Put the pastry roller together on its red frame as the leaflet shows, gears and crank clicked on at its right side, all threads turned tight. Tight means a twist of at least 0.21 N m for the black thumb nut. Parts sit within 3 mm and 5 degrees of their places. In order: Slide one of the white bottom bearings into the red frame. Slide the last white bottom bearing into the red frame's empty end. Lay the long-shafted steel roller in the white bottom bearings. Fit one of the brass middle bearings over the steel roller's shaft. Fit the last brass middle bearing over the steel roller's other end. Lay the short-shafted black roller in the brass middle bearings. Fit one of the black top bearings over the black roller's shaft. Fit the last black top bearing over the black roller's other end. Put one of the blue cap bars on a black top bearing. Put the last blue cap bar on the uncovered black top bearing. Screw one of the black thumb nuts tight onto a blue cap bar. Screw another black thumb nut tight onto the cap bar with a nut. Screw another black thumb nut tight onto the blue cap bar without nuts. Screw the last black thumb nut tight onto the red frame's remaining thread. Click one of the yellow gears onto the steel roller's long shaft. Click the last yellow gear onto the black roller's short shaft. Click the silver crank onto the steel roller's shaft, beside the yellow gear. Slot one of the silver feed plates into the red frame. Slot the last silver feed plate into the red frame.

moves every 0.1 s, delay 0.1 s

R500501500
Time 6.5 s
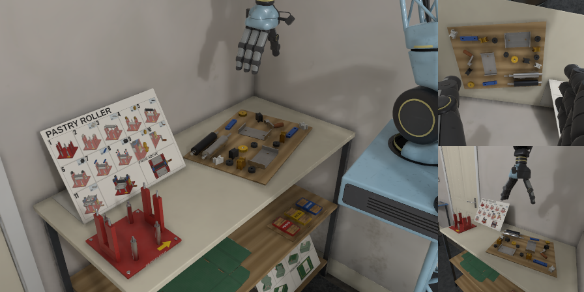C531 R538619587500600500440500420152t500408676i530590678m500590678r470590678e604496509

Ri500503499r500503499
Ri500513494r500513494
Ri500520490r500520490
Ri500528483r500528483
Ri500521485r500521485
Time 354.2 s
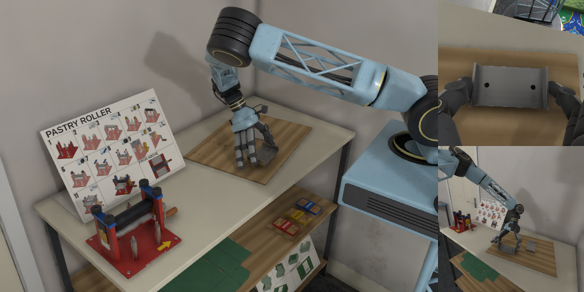C531 R541702575548583472449500414114t500429676i530612667m500566678r470612667e512578501

R499489501i500492505r500492505
Ri500492505r500492505
Ri500492504r500493504
hold
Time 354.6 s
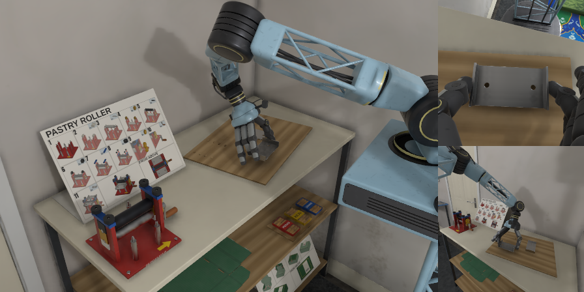C531 R540698576548583472449500414114t500429676i530602673m500566679r470602673e513574500

R500499500i500496502
R499490499i500496501r500498500
R497479497
R493463494i500498501r500498501e509471488
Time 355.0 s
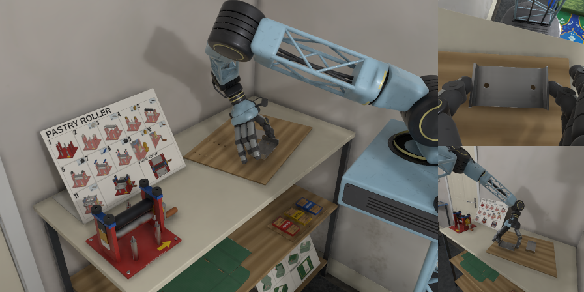C531 R540695575548583472449500414114t500429676i530595676m500566679r470597675e513573500

R488452491r500497501
R479448484500501500500
R468453475500502500500
R457465467500503499500
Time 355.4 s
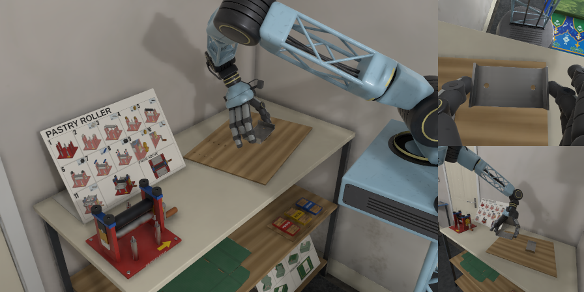C531 R533675570547584472448500414114t500429676i530595676m500566679r470594676e517561493

R451479463499503499500
R448490460499503499500
R447495459499503499500
R446497458499503500500
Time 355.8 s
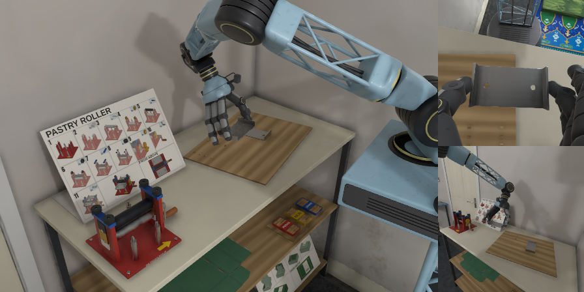C531 R513666555546583470445501417114t500429676i530594677m500566679r470594676e518557480

R446498459499503500500
R446498459499503500500
R446498459499503500500
R446498459499504501500
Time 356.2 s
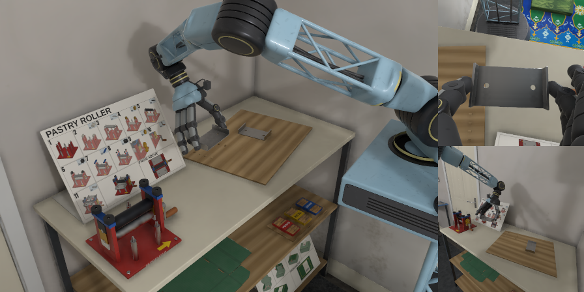C531 R490664537546583468442501419114t500429676i530594677m500566679r470594676e516560471

R447498459499504501500
R447497459499503501500
R446498459499503501500
R446498459499504501500
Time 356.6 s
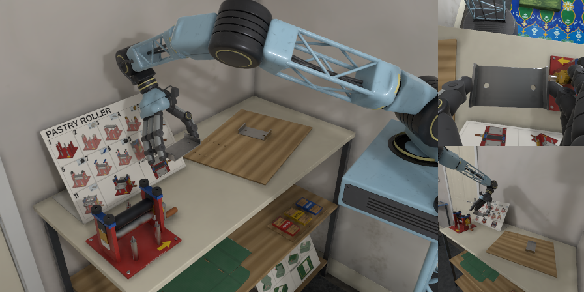C531 R467662520544583466438500421114t500429676i530594677m500566679r470594676e514565467

R446498460499504500500
R446498460499503500500
R447498460498503501500
R453499464498503501500
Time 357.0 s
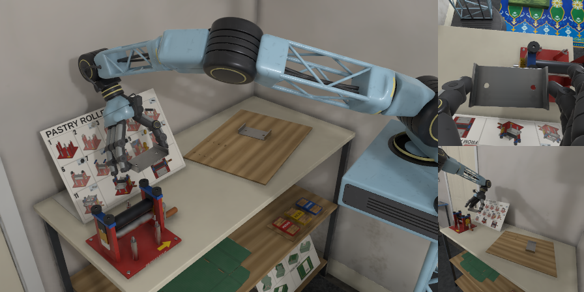C531 R445661503543583464435501424114t500429676i530594677m500566679r470594676e510575467

R459499469499503501500
R463505474499503501500
R468524477499503501500
R476544482
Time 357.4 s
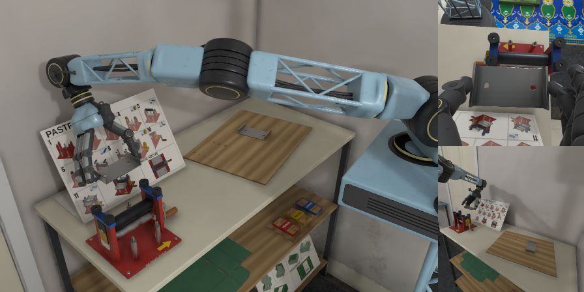C531 R428661490542583463433501426114t500429676i530594677m500566679r470594676e506588474

R489554487
R501550491
R508535492
R508521493499500501500
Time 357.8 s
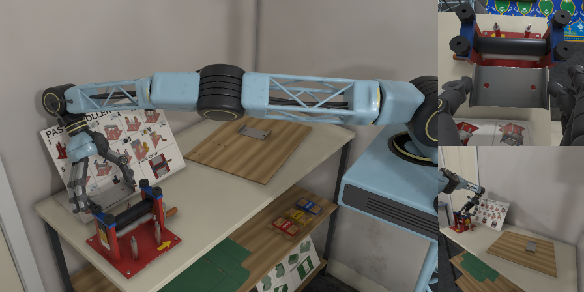C531 R424681485542582461432500427114t500429676i530594677m500566679r470594676e504604478

R504509497
hold
hold
hold
R503502497501500501500e501488492
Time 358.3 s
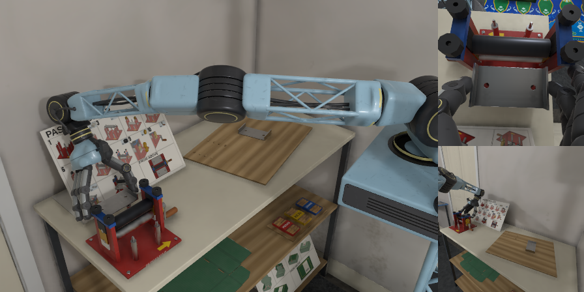C531 R426684483541582461432499427114t500429676i530594677m500566679r470594676e504603474

R505504495502500502500
R505505495
R502506498
R500508501
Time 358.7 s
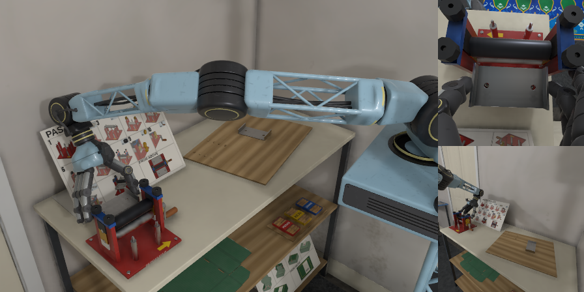C531 R427685482540584462432499427114t500429676i530596676m500566679r470594676e505599469

R500508501
hold
hold
hold
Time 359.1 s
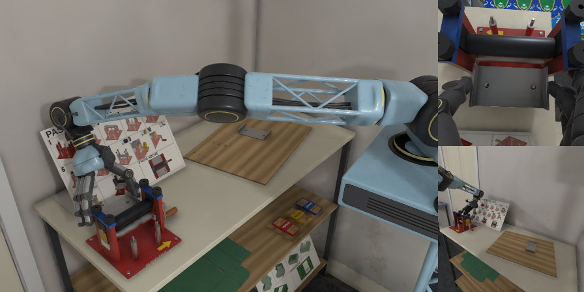C531 R427688482540584462432499427114t500429676i530595676m500566679r470594676e504601470

R501500500501500500500
hold
R500503500t500509501m500487501
R500507501t500499500m500500501
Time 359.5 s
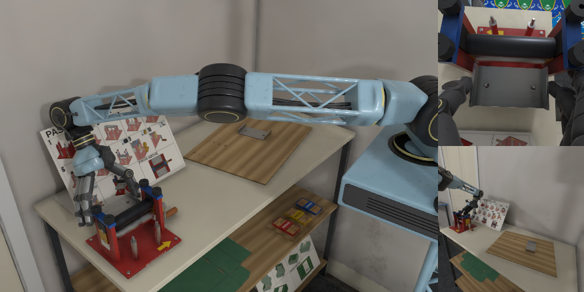C531 R427688482540584463432500427114t500429676i530595676m500566679r470594676e505600469

R500508501m500501500
Rt500499500
Rt500499500m500500499
Rm500501500
